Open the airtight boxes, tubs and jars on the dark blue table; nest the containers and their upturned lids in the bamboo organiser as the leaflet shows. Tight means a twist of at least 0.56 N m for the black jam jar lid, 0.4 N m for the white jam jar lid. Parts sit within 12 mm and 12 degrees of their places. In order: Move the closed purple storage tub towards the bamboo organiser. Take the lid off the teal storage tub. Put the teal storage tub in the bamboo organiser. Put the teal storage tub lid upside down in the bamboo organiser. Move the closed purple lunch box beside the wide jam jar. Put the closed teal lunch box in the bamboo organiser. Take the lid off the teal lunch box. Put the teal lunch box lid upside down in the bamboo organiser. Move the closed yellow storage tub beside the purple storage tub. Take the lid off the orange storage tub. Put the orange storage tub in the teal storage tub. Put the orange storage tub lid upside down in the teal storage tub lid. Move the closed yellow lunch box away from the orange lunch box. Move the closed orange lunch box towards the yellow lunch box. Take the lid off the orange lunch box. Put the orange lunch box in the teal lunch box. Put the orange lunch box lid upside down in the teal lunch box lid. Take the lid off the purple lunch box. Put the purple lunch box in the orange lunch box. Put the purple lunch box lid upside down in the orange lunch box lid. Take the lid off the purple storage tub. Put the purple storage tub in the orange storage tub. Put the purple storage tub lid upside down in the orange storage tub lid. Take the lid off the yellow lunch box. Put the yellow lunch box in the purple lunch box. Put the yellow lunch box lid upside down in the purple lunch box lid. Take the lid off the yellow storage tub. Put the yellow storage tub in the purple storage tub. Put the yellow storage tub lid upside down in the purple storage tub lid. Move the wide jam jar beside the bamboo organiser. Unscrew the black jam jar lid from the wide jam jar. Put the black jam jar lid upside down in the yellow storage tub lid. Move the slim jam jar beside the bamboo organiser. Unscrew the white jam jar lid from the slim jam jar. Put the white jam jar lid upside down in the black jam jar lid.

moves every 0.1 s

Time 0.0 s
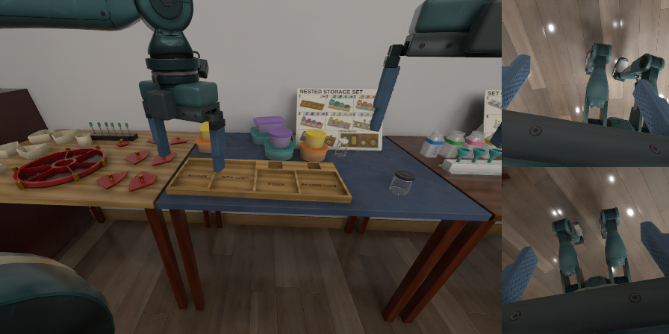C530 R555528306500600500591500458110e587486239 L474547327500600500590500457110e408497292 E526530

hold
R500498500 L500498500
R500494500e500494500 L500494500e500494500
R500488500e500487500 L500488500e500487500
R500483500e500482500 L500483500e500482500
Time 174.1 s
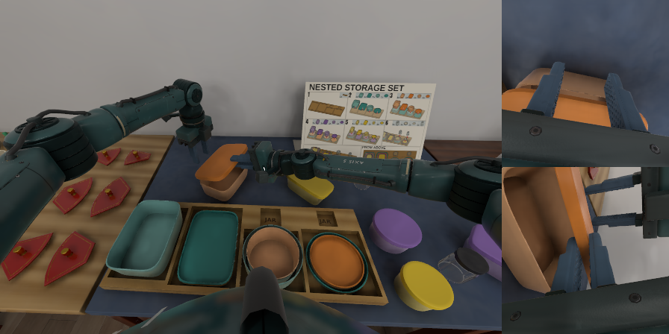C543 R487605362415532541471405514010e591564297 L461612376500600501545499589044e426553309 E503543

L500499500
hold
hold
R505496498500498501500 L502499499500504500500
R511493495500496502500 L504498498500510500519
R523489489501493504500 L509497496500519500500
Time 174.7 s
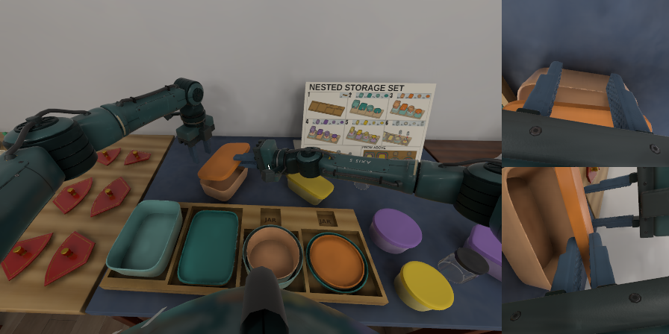C543 R490603361412530538473405513010e594564296 L462611376500600501554500584053e426553309 E503543

R534486483501490507500 L513497494500528500500
R545485478501487509500 L517498492500537500500
R551485474502484510500 L519500490500543500500e502496501
R555484473503483511500 L520501490500546500500
R556484474502483511500 L520500490500546500500
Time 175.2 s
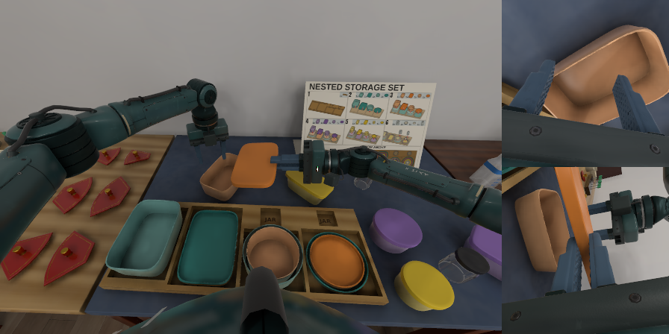C543 R517594348402513514487401504010e611570281 L472611371500600501598500522063e427552310 E503543

R552485476502485511500 L520501490500545500500
R545487478502487510500 L519502491500542500500
R533491484501490507500 L515504492499535500500
R521494490501493504500 L511505494499526500500
R510497495500496502500 L507506497500516500500
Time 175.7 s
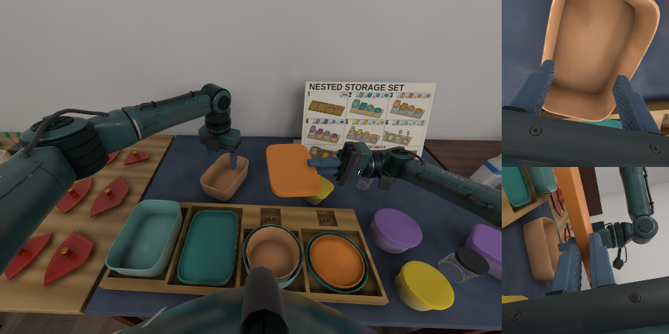C543 R536589339400500495500400500010e617570274 L480613367499600500591501458063e430553310 E503543

L504505498500508500500
hold
hold
hold
L499505501
L499511501
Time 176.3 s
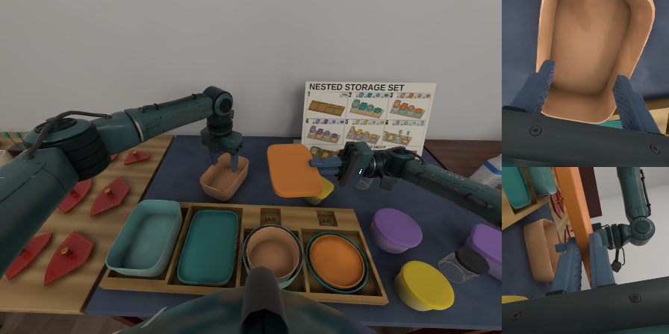C543 R536589339400500495500400500010e617570274 L481614367499600500589501454063e431555310 E503543

L500517500501500499500e500504500
L500519500
L500514501
L500508500500500500528
L500503500
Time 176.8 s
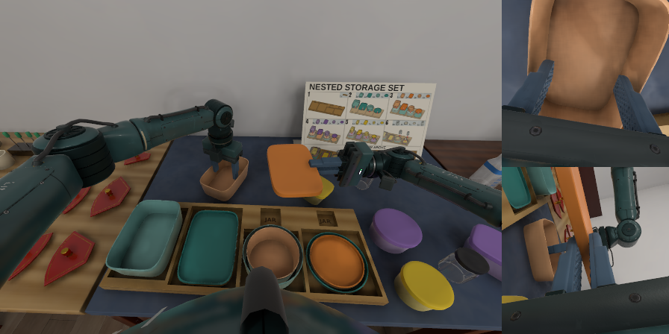C543 R536589339400500495500400500010e617570274 L481622367500600501589500454069e432557310 E503543

L500502500
hold
hold
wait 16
R500500500499500500500 L500500500
R500500500494500500500 L499496499
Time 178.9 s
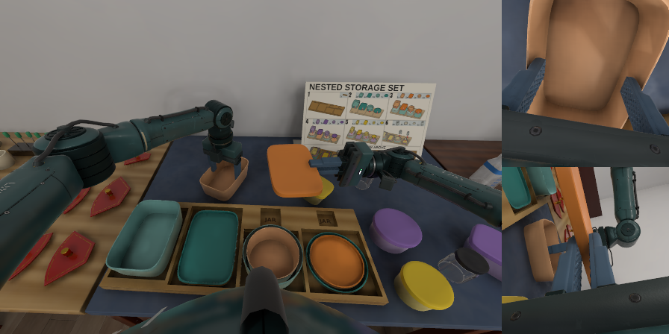C543 R536589339400500495500400501010e617570274 L481622367500600501589500454081e432558310 E503543

R500500500486500500500 L497490497500499500500
R500500500475500499500 L493482492500498500500
R500499500465500498500 L488475485500497500500
R500499500457500498500e501488505 L481470476500494500500
R500500500452500498500 L475469468500493500500
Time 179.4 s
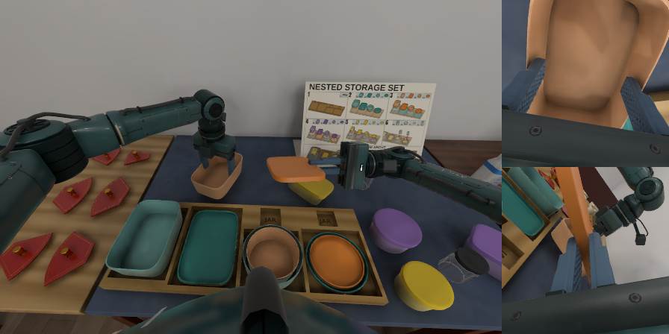C543 R536589339400499494497415552010e617567275 L475612360500600501591501460081e420553307 E503543

R500500500451501498500 L471472463500492500500
R500500500451500498500 L469478460499491500500
R500500500451500498500 L467485457499491500500e456491474
R499500500450500498500 L465492455499490500500
R500500499450500498500 L464496454499490500500
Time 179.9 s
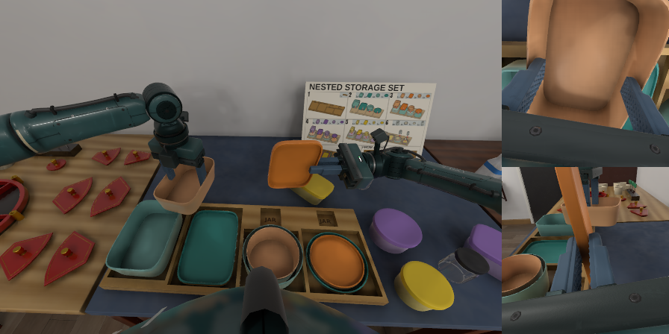C543 R536589339400499495495493600010e618562277 L458602337500600502597501476081e395548294 E503543

R500500500451499498500e498489506 L465498454499490500500
R500500500451499498500 L467500456499490500500
R500500500450500498500 L469502460499491501500
R500500500450500498500 L475504468499493501500
R500500500451500498500 L483506477499495500500
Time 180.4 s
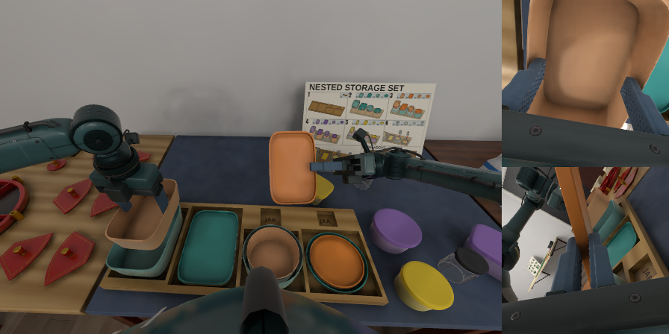C543 R536589339400499495496578563010e617557279 L441602315499600502600501492081e377547273 E503543

R500500500455500498500e497488507 L490507488
R500500500460500498500 L496506495
R500500500471499499500 L499503499
R500500500482499500500
R500500500491500500500 L500500500
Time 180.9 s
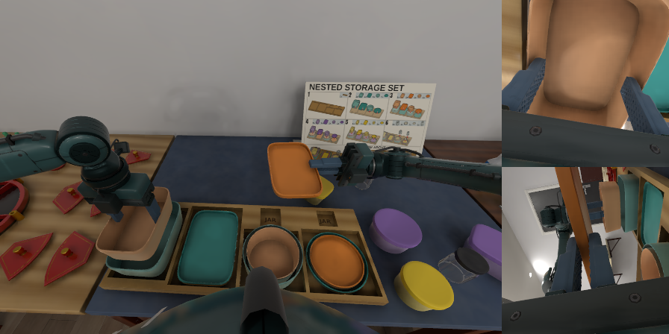C543 R536589339400498494498600503010e616552282 L438605312499600502600501494081e375548269 E503543

hold
R500500500499500500500
hold
hold
hold
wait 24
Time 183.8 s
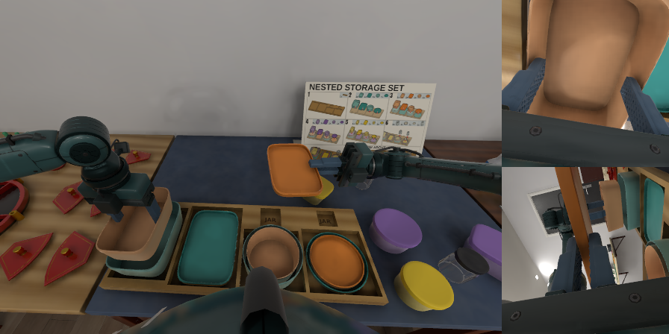C543 R536589339400498494498600500010e616552282 L438605312499600501600501494081e375548269 E503543

L500506500
L500513501
L500521501500499500500
L500526500
L500526500
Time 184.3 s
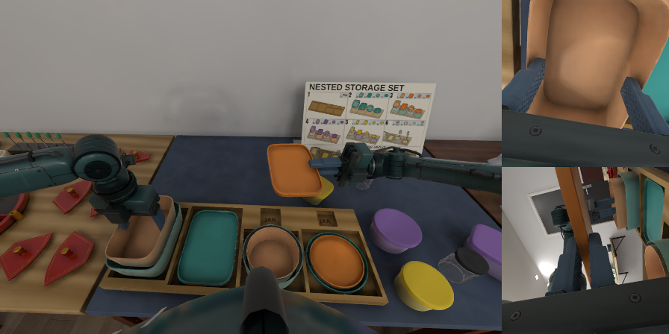C543 R536589339400498494498600500010e616552282 L438615312499600501600501495081e376551270 E503543

L500523500
L500516500e501500502
L500508500500500499490e501499501
L500502500500500500490
L500501499500500500490
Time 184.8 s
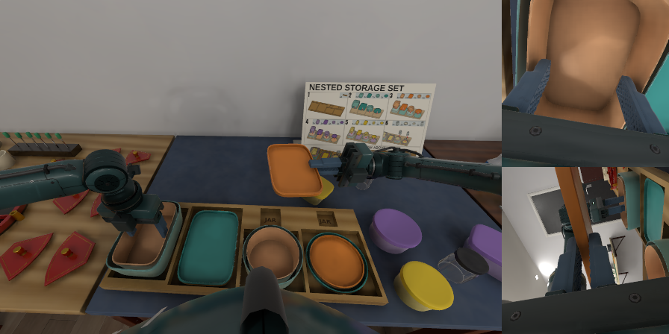C543 R536589339400498494498600500010e616552282 L438621312500600501600500495067e376552270 E503543

L500500500500500500491
hold
hold
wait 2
R492500498 L500494500
R482501496 L500487500
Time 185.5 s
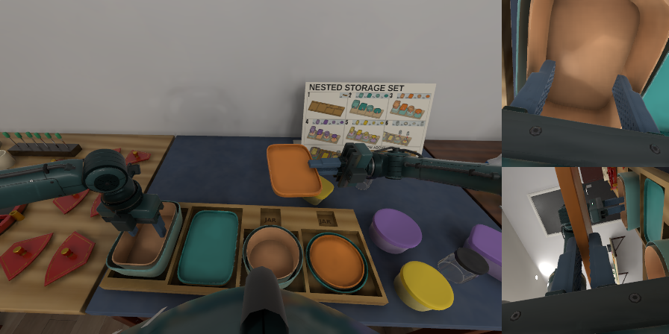C543 R535589339400498494498600500010e616552282 L438620312500600501600500495062e376552270 E503543

R469501493 L500478500
R458502490 L500469500
R448502488500501499500 L500462500
R442502487 L500459500
R440503487 L500457500
